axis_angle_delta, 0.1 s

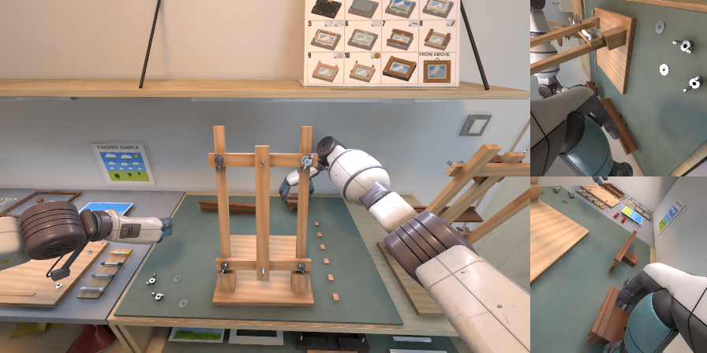R 934 -130 911, 0 -1 -100, 9 100 -1, 52, tips 21 21 153, 34 93 155, 9 93 154. L 695 330 1000, 83 19 -52, -9 97 22, 25, tips 21 -26 153, 22 -90 154, 9 -55 93. Base. Head 0 30. Camera 216 0 1443, 87 0 -50, 0 -100 0

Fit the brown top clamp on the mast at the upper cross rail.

right position: 0.0 0.1 0.6; rotation: 0.68 0.58 0.45 0.2; gripper: 3.7; thumb: 0.3 3.5 -0.9; index: -0.2 -2.0 -0.5; middle: -0.1 -1.7 -0.5
left position: 0.0 0.0 0.0; gripper: 2.5; thumb: 0.0 0.0 0.0; index: 0.0 0.0 0.0; middle: 0.0 0.0 0.0
base: 0.0 0.0 0.0
